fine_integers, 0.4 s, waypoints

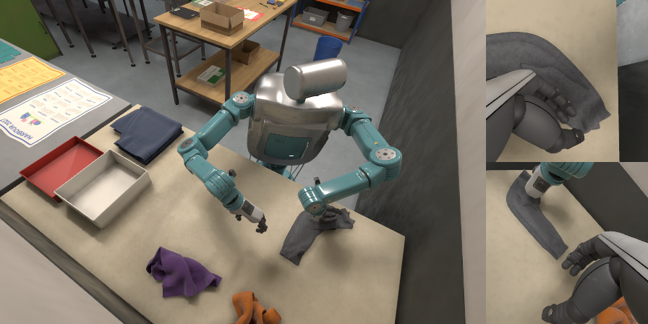R 601 -158 931, 0 0 -100, 32 95 0, 60, tips 15 9 125, 21 84 126, 4 84 125. L 497 191 864, -12 95 -28, -3 28 96, 20, tips 15 -29 124, 21 -64 125, 4 -64 125. Base. Camera 928 -207 1684, -62 0 -79, -9 99 7
60106,-15809,93129,-5084,-30951,-16,5965,1466,917,12465,2147,8371,12579,373,8392,12527,49690,19063,86384,1514,-24449,-18381,1971,1463,-2930,12448,2105,-6387,12543,433,-6416,12514,0,0,0

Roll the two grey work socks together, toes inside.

60109,-15803,93126,-5083,-30951,-16,6006,1466,951,12465,2139,8316,12579,380,8336,12534,49721,18965,87024,1502,-24555,-18234,3286,1497,-2001,12446,2106,-7271,12546,427,-7317,12534,2,-17,-5
